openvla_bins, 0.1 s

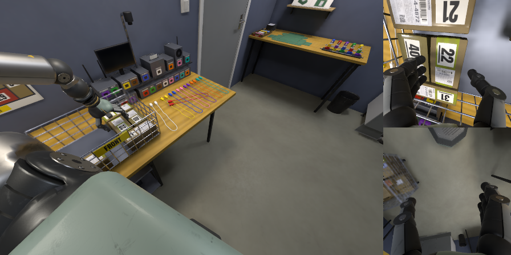R 454 59 240, 0 66 75, -54 -63 55, 126, tips 0 -75 145, 23 74 147, 0 74 147, -23 74 147. L -383 -28 692, 16 50 85, -66 69 -28, 85, tips 0 52 145, 23 -51 147, 0 -51 147, -23 -51 147. Base. Head 29 49. Camera 614, 0 -66 -75

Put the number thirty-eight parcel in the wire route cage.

128 128 128 128 128 128 255 128 128 128 128 128 128 128 128 128 128 128 128 125 121 118 127 124 125 175 128 128 128 128 128 128 128 128 128 128 128 128 128 128 128 128 128
